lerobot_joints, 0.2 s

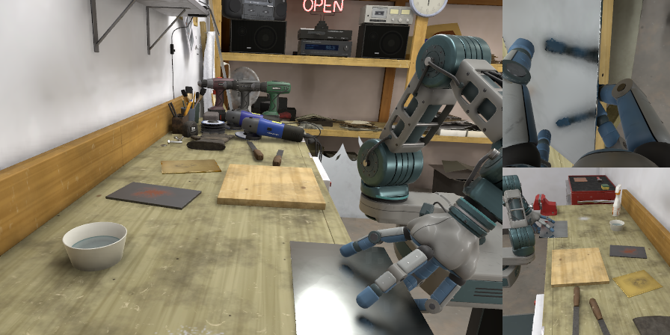R joints 4 -113 22 111 52 48 -64, 314 329 -15, 57 -2 -82, -56 72 -40, 94, tips 0 -97 156, 16 0 157, 0 16 158, -97 0 156. Torso joints 519. Camera 528 844 337, 3 -96 -28, -100 -4 4
{"j1.pos": 3.5, "j2.pos": -113.2, "j3.pos": 21.9, "j4.pos": 110.9, "j5.pos": 52.5, "j6.pos": 48.2, "j7.pos": -63.8, "grip.pos": 59, "thumb_x.pos": 0.0, "thumb_y.pos": -97.1, "thumb_z.pos": 155.8, "index_x.pos": 15.9, "index_y.pos": 0.0, "index_z.pos": 157.3, "middle_x.pos": 0.0, "middle_y.pos": 16.0, "middle_z.pos": 157.6, "ring_x.pos": -97.3, "ring_y.pos": 0.0, "ring_z.pos": 155.6, "t1.pos": 519.1}

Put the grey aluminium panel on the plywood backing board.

{"j1.pos": 3.3, "j2.pos": -112.5, "j3.pos": 21.0, "j4.pos": 110.8, "j5.pos": 53.2, "j6.pos": 48.4, "j7.pos": -65.2, "grip.pos": 59, "thumb_x.pos": 0.0, "thumb_y.pos": -97.3, "thumb_z.pos": 155.8, "index_x.pos": 16.2, "index_y.pos": 0.0, "index_z.pos": 158.1, "middle_x.pos": 0.0, "middle_y.pos": 15.7, "middle_z.pos": 157.7, "ring_x.pos": -97.7, "ring_y.pos": 0.0, "ring_z.pos": 155.7, "t1.pos": 519.1}
